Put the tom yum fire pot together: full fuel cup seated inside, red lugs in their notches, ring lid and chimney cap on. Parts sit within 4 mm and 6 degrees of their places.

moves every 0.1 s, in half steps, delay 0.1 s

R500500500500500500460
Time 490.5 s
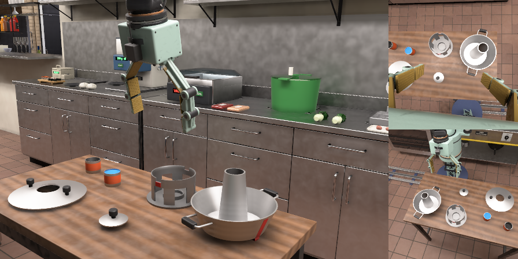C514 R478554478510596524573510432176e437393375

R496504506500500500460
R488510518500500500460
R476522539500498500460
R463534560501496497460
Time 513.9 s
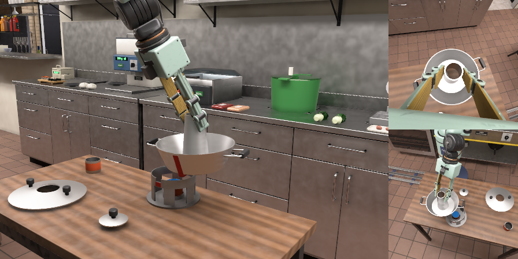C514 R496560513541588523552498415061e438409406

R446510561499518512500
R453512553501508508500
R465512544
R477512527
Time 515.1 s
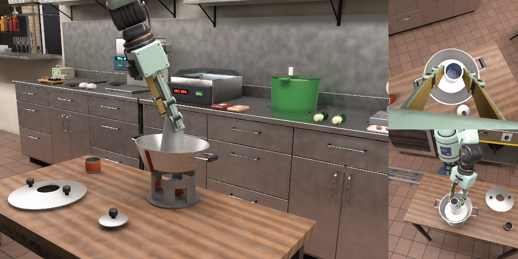C514 R482565529536592516540500408061e434420421

R497520497501500493500
R497520497501502493500
R496520500502502495500
R497518499
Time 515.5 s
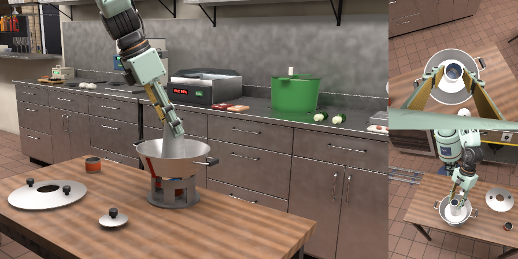C514 R481570529541590517539500408061e432421423

R497512499
R500508500
R500506500
hold
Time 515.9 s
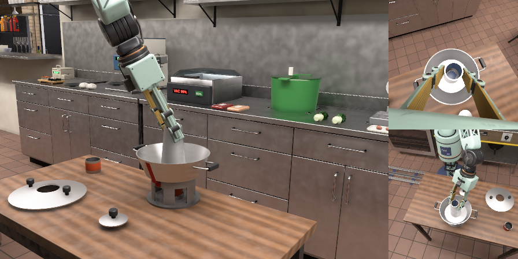C514 R481573529541589517539499408061e432422424

hold
R499502498500500500511
hold
hold
hold
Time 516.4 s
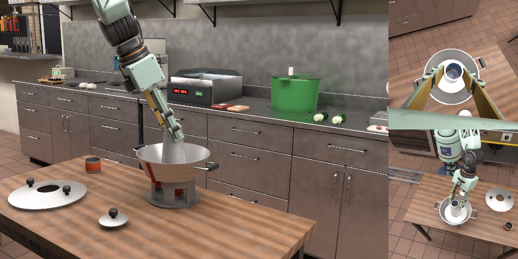C514 R481573529541590517539499408067e432422424

hold
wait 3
R500486500
R500470500
R500450500
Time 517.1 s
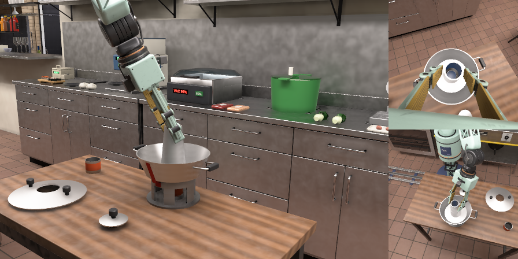C514 R481571529541589517539499408072e431421423

R498440501
R496448500
R487466499500498500478
R464486498498494501500
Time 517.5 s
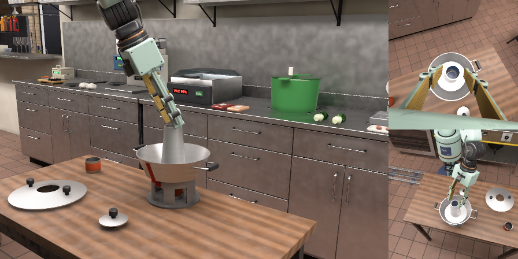C514 R480561529541590517540500408072e431418419

R437500495498492501500
R414512494498484501500
R399524494496476502500
R395528494495472502500
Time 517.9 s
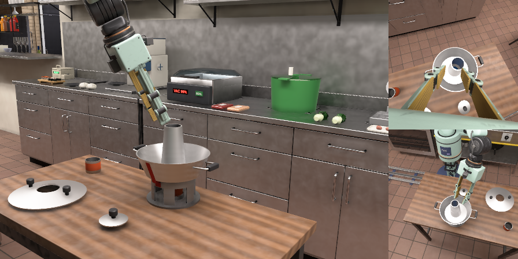C514 R466561528539590520548499412050e423415416

R395534494495468504500
R396538491496468506500
R398540490496468506500
R399546494494468507500
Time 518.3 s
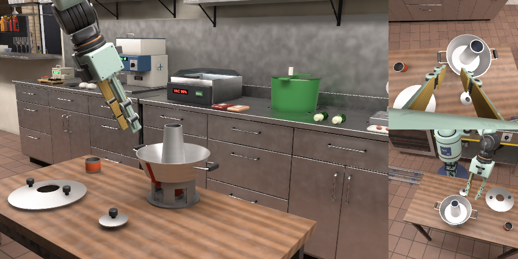C514 R446567526534591525565497424050e416414415

R401550493494468507500
R404552494495468509500
R405556491497468508500
R410562494497468508500
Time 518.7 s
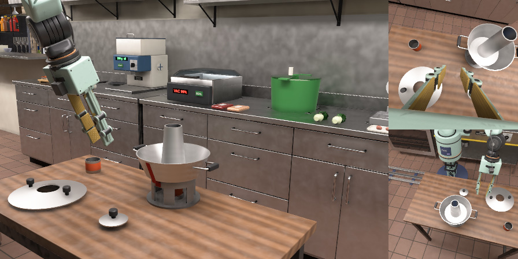C514 R422579525524592529582496443050e406416418

R414570492497470508500
R423574494497476508500
R437574495497482508500
R455568498499488507500
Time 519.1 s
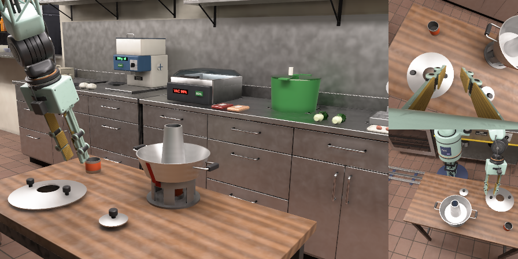C514 R406591524517593531591497459050e401421423

R475558498
R490542498
R496528500
R499514498
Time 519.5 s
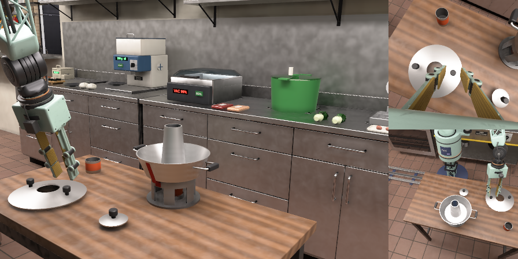C514 R399603523513594531593499463050e398427429

hold
hold
hold
hold
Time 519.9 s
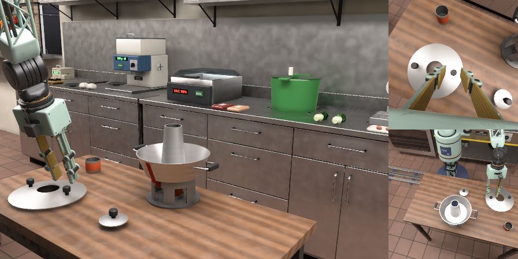C514 R399605523512594531593500463050e398428430

R504510498500500500490
R505522498
R504534500
R502536499
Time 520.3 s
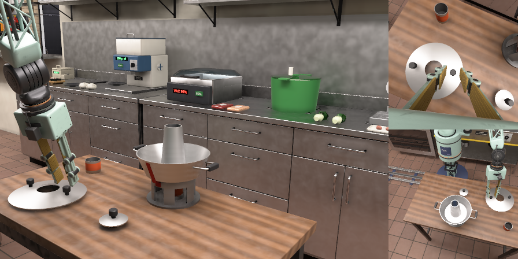C514 R400609523512594531593500463041e398431433

R502532499
R500520500
R500508500
hold
